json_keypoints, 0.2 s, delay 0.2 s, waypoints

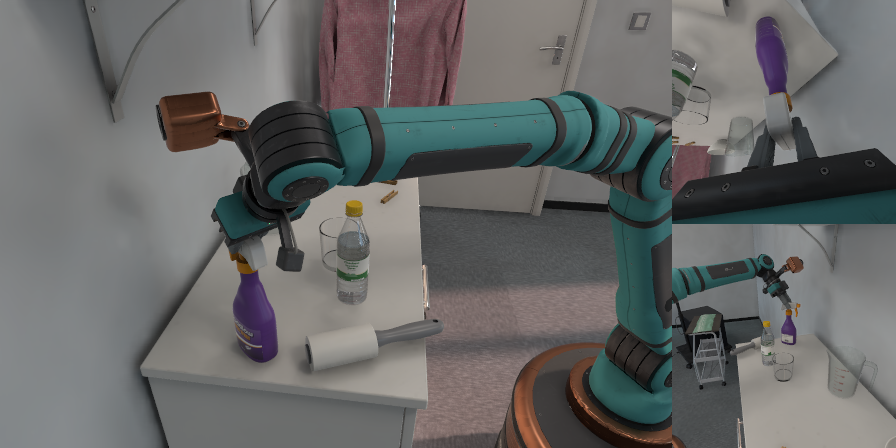R 305 846 1068, 61 12 -78, -19 98 0, 24. Camera -231 998 1413, 75 -43 -51, -49 -87 0
{"arm": {"points": [231.9, 831.9, 1162.2, 309.4, 824.2, 1068.4, 301.1, 867.3, 1068.3]}}

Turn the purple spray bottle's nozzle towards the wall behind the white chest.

{"arm": {"points": [231.9, 832.9, 1171.5, 308.1, 827.6, 1076.9, 300.8, 865.9, 1076.9]}}
